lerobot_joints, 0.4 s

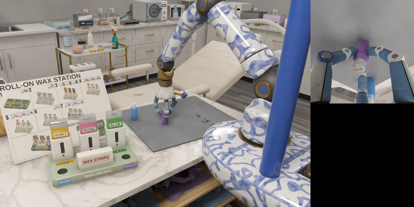R joints -2 45 1 100 -12 31 -74, 558 0 64, 8 -9 -99, 5 99 -9, 27, tips 0 -22 146, 18 10 146, -19 11 146. Torso joints 585. Base. Camera -363 748 622, 74 -55 -39, -59 -80 1
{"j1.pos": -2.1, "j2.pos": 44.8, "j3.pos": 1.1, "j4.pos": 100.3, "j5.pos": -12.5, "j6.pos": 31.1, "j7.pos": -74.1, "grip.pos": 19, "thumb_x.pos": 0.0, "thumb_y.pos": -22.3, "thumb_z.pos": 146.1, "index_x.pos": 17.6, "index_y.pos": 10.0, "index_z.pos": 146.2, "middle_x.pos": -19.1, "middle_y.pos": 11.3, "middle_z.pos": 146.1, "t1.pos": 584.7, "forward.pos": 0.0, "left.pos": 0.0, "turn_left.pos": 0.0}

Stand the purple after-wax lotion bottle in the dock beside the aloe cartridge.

{"j1.pos": -2.0, "j2.pos": 43.9, "j3.pos": 1.2, "j4.pos": 100.5, "j5.pos": -12.4, "j6.pos": 31.8, "j7.pos": -74.2, "grip.pos": 9, "thumb_x.pos": 0.0, "thumb_y.pos": -15.9, "thumb_z.pos": 143.9, "index_x.pos": 8.3, "index_y.pos": 4.5, "index_z.pos": 141.8, "middle_x.pos": -9.9, "middle_y.pos": 5.8, "middle_z.pos": 141.7, "t1.pos": 584.8, "forward.pos": 0.0, "left.pos": 0.1, "turn_left.pos": 0.0}
